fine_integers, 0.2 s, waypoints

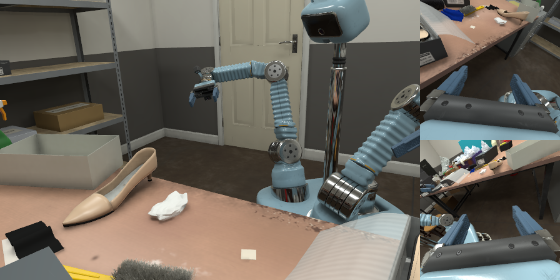R 385 -312 106, 32 89 -32, 89 -40 -21, 94. L 97 468 102, 85 -14 -50, -15 -99 2, 94. Camera 633 965 370, -20 -93 -32, -97 22 -5
38511,-31234,10649,-18129,-9880,-11163,9400,9711,46849,10196,26341,-1831,15167,9400

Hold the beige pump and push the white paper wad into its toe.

38534,-31159,13131,-18125,-9896,-11174,9400,9734,46924,12602,26340,-1841,15174,9400
